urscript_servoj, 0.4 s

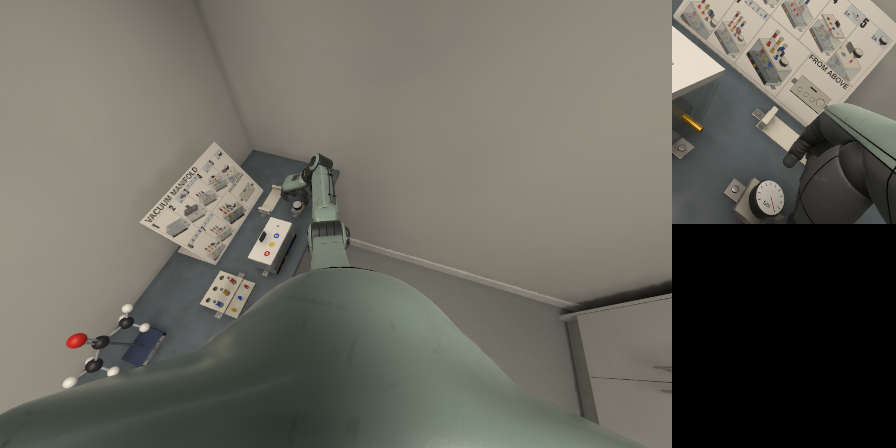R joints -10 40 46 37 -76 -76, 700 242 930, 0 2 -100, 16 99 2, 45, tips 19 12 148, 19 99 150, 8 53 89, -14 49 80. Torso joints 784. Base. Camera 98 6 1749, 52 5 -86, 9 -100 0
servoj([-0.1802, 0.7068, 0.8045, 0.6482, -1.3229, -1.3351])
rq_move(155)
set_thumb([0.019, 0.012, 0.148])
set_index([0.019, 0.099, 0.150])
set_middle([0.008, 0.053, 0.089])
set_ring([-0.014, 0.049, 0.080])
set_torso([0.784])
set_base([0.000, 0.000, 0.0000])

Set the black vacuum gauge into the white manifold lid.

servoj([-0.1811, 0.7110, 0.7900, 0.6475, -1.3128, -1.3450])
rq_move(156)
set_index([0.019, 0.100, 0.150])
set_ring([-0.014, 0.048, 0.079])
set_base([0.000, 0.000, 0.0003])
